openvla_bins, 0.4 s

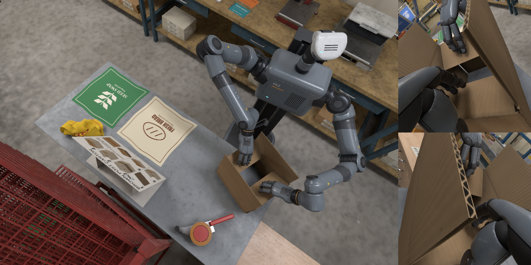R 231 102 1192, -6 38 92, -3 92 -39, 96, tips 16 -13 122, 29 106 123, 6 107 125, -18 104 121. L 358 283 1117, -7 41 91, 85 50 -16, 96, tips 17 13 122, 29 -106 123, 6 -107 124, -18 -103 122. Base. Camera 1299, 7 -42 -91

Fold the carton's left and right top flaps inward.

125 113 89 128 128 128 255 128 128 128 128 128 128 128 128 128 128 131 127 138 108 92 128 128 128 255 128 128 128 128 128 128 128 128 128 128 124 127 128 128 128
